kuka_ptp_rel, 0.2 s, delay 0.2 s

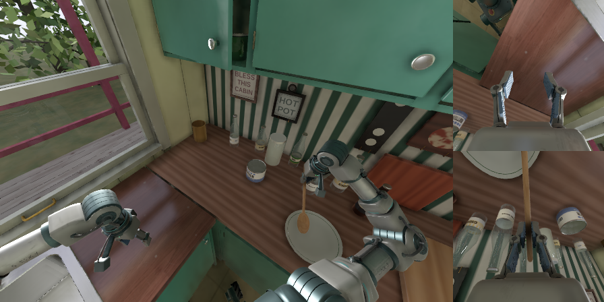R joints -41 80 80 122 87 -115 56, 310 -527 214, 24 -18 -95, 60 80 0, 10. L joints 122 41 -102 118 -67 87 -135, 394 135 177, 0 0 -100, 48 88 0, 59. Torso joints 350. Base. Camera 89 -44 751, 66 -33 -67, -45 -89 0

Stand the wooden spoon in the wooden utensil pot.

R: PTP_REL {A1 0.03, A2 -0.14, A3 0.05, A4 -0.01, A5 -0.03, A6 -0.03, A7 -0.14}
R: GRIP(0.0)
L: PTP_REL {A1 0.06, A2 -0.08, A3 0.03, A4 0.07, A5 0.04, A6 0.00, A7 0.15}
SET_base({forward 14.6, left 5.8, turn_left 6.21})
